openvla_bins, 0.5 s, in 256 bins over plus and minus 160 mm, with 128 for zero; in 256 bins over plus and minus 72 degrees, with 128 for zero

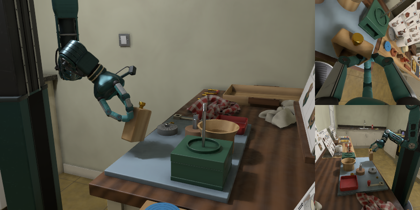R -84 32 792, 57 77 -30, -42 -5 -91, 0, tips 0 -12 153, 5 3 151, -6 3 151. Base. Camera 380, -2 -96 -27

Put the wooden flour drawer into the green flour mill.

140 124 127 93 85 143 57 128 128 128 128 128 128 128 128 128 128 128 128
